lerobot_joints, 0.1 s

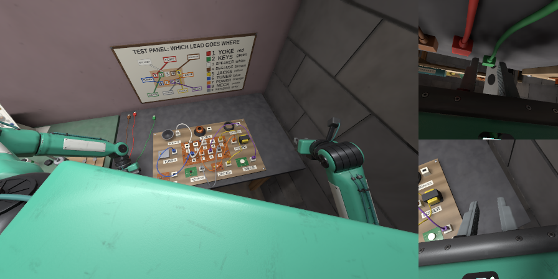R joints 0 35 -7 138 19 -86 -158, 499 -302 239, 70 0 -71, 10 -99 10, 30. L joints 62 75 -122 101 119 -66 39, 204 409 19, -65 -46 -61, 58 -81 -1, 30. Torso joints 779. Base. Camera 121 15 736, 52 11 -85, 20 -98 0
{"right_j1.pos": 0.1, "right_j2.pos": 35.3, "right_j3.pos": -6.8, "right_j4.pos": 138.1, "right_j5.pos": 18.7, "right_j6.pos": -86.1, "right_j7.pos": -158.5, "right_grip.pos": 27, "left_j1.pos": 62.1, "left_j2.pos": 74.8, "left_j3.pos": -121.8, "left_j4.pos": 100.6, "left_j5.pos": 119.3, "left_j6.pos": -66.3, "left_j7.pos": 39.2, "left_grip.pos": 27, "t1.pos": 779.2, "forward.pos": 0.0, "left.pos": 0.0, "turn_left.pos": 0.0}

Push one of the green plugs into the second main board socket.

{"right_j1.pos": 0.1, "right_j2.pos": 35.3, "right_j3.pos": -6.8, "right_j4.pos": 138.1, "right_j5.pos": 18.7, "right_j6.pos": -86.1, "right_j7.pos": -158.5, "right_grip.pos": 27, "left_j1.pos": 61.7, "left_j2.pos": 74.5, "left_j3.pos": -121.9, "left_j4.pos": 100.3, "left_j5.pos": 119.3, "left_j6.pos": -65.7, "left_j7.pos": 39.0, "left_grip.pos": 27, "t1.pos": 779.2, "forward.pos": 0.0, "left.pos": 0.0, "turn_left.pos": 0.0}
